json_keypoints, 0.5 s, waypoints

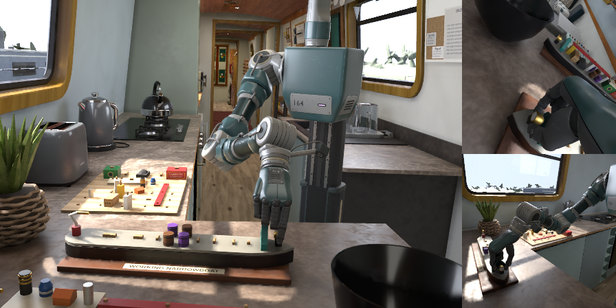R 557 172 74, 4 2 -100, 86 50 5, 7, tips 15 31 123, 17 62 125, 6 45 63, -10 43 56, -22 42 51. Base. Camera 1281 546 419, -80 -56 -21, -57 82 4
{"arm": {"points": [552.2, 169.6, 193.6, 545.3, 165.3, 73.1, 569.0, 179.0, 74.3], "thumb": [15.5, 31.3, 123.5], "index": [16.9, 62.0, 124.8], "middle": [6.5, 45.2, 63.0], "ring": [-10.3, 42.8, 56.3], "little": [-21.9, 41.6, 51.2]}, "base": [0.0, 0.0, 0.000]}

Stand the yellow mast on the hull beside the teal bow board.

{"arm": {"points": [548.4, 138.3, 251.4, 537.8, 131.7, 130.8, 567.8, 148.7, 132.2], "thumb": [15.4, 26.5, 124.5], "index": [15.9, 66.5, 125.3], "middle": [6.5, 45.0, 69.7], "ring": [-10.3, 41.1, 61.5], "little": [-21.5, 39.9, 55.8]}, "base": [-0.1, 0.0, 0.000]}
